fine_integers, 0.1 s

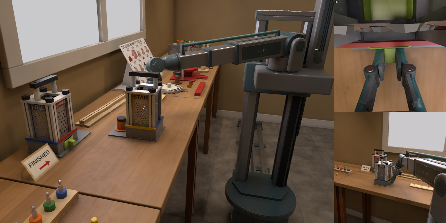R 508 -572 35, 33 1 -94, 3 -100 0, 15. Base. Camera 1564 -240 508, -90 -22 -37, -24 97 2
50757,-57183,3452,-30869,-374,-5310,1477,0,0,0

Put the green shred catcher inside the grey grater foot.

51023,-57132,3450,-30872,-380,-5331,801,0,0,0
